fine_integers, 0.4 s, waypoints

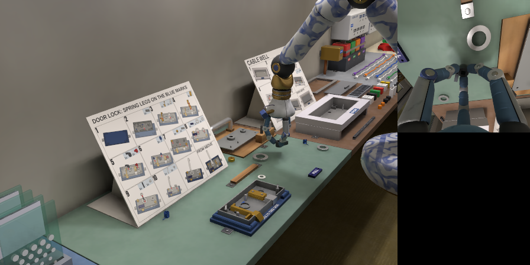R 495 -1 880, 1 -1 -100, 65 -76 1, 17, tips 0 -18 146, 14 8 146, -14 8 146. Base. Camera 143 1299 1426, 42 -83 -36, -90 -44 -2
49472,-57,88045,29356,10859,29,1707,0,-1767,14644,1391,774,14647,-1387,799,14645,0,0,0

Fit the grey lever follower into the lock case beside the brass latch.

49154,8900,88662,22044,22242,-29,243,0,-1012,14257,374,237,14106,-389,237,14103,-2,-3,0
